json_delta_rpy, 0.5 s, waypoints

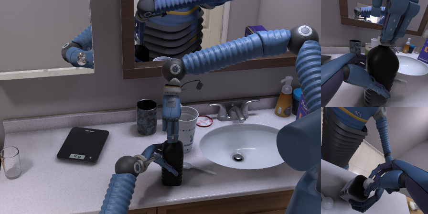R 602 -176 211, 0 -1 -100, -49 87 -1, 30, tips 13 20 145, 25 65 142, 6 65 142, -9 33 60. L 598 -169 87, -48 -64 -59, -71 69 -17, 81, tips 15 6 144, 23 -89 143, 6 -90 143, -11 -91 138. Camera -158 965 1239, 49 -68 -55, -81 -59 2

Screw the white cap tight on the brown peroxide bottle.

{"right": {"position": {"x": -2.0, "y": -0.3, "z": -1.6}, "rotation": {"roll": 0.7, "pitch": -0.1, "yaw": -52.6}, "grip": 0.13, "thumb": {"thumb_x": 6.1, "thumb_y": 40.1, "thumb_z": -4.0}, "index": {"index_x": -3.8, "index_y": -19.2, "index_z": -7.0}, "middle": {"middle_x": -0.3, "middle_y": -18.0, "middle_z": -8.0}, "ring": {"ring_x": 0.0, "ring_y": 1.3, "ring_z": -2.1}}, "left": {"position": {"x": 0.0, "y": -0.6, "z": -0.7}, "rotation": {"roll": 0.5, "pitch": 0.3, "yaw": 0.0}, "grip": 0.57, "thumb": {"thumb_x": 3.1, "thumb_y": -21.0, "thumb_z": 3.0}, "index": {"index_x": -1.7, "index_y": 17.2, "index_z": -1.3}, "middle": {"middle_x": -0.2, "middle_y": 9.2, "middle_z": -1.1}, "ring": {"ring_x": 0.2, "ring_y": 4.4, "ring_z": -0.6}}}
